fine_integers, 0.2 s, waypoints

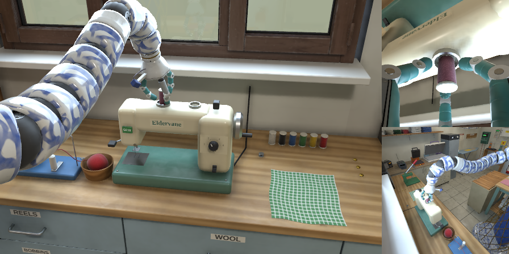R 873 221 303, 29 10 -95, 19 97 16, 44, tips 0 -30 147, 26 15 146, -26 15 147. Camera 293 -733 796, 51 71 -48, 81 -59 -1
87330,22073,30293,3057,28331,1939,4434,0,-3012,14653,2610,1545,14621,-2613,1486,14652

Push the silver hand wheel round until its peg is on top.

87183,21988,31305,3057,28331,1940,5852,0,-4112,14653,3610,2045,14621,-3613,2087,14652
